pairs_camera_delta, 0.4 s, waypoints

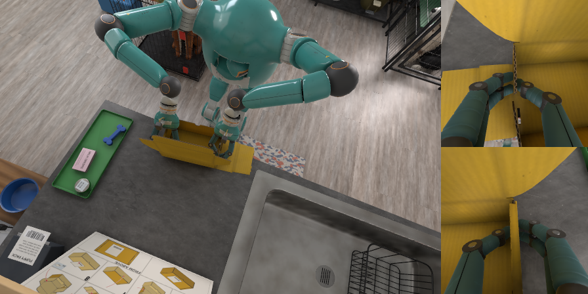R -217 2 860, -21 87 45, -97 -24 2, 5, tips 0 -10 143, 12 12 145, -12 12 145. L -8 33 858, -28 80 53, -94 -35 4, 0, tips 0 7 144, 12 -8 147, -12 -6 145. Base. Camera 829, 8 -39 -92

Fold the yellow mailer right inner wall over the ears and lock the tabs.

R: position x=+2 y=+1 z=+2 rotation rx=-13.1 ry=-3.0 rz=-0.2 grip=-5 thumb thumb_x=+0 thumb_y=+0 thumb_z=+1 index index_x=+0 index_y=-6 index_z=-3 middle middle_x=+0 middle_y=-5 middle_z=-2 | L: position x=-2 y=+0 z=+0 rotation rx=+0.0 ry=+0.3 rz=+0.1 thumb thumb_x=+0 thumb_y=-27 thumb_z=-17 index index_x=+0 index_y=+26 index_z=-14 middle middle_x=+0 middle_y=+21 middle_z=-12 | base forward=+0 left=+0 turn_left=+0.0
